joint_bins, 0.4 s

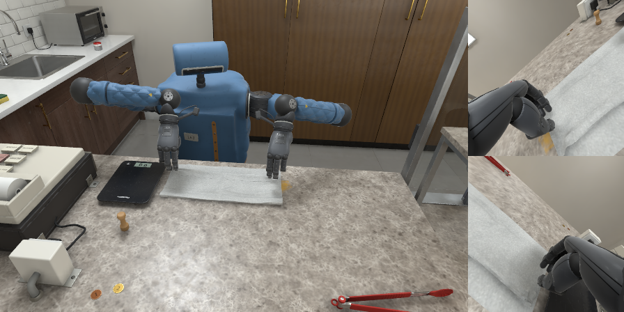R joints 133 23 -93 120 77 -86 94, 501 -27 959, 4 0 -100, 100 8 4, 14, tips 16 32 124, 25 62 125, 6 62 124, -13 41 66. L joints 109 75 -68 130 78 -83 49, 508 308 958, 5 -1 -100, -99 10 -5, 15, tips 17 -31 124, 25 -63 125, 6 -62 125, -13 -40 66. Torso joints 181. Camera 1308 267 1552, -82 -9 -56, -11 99 0

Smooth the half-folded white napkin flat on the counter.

117 129 121 130 117 133 129 38 128 128 128 128 128 128 128 128 128 128 128 128 115 129 122 127 116 140 128 40 128 128 128 128 128 128 128 128 128 128 128 128 128
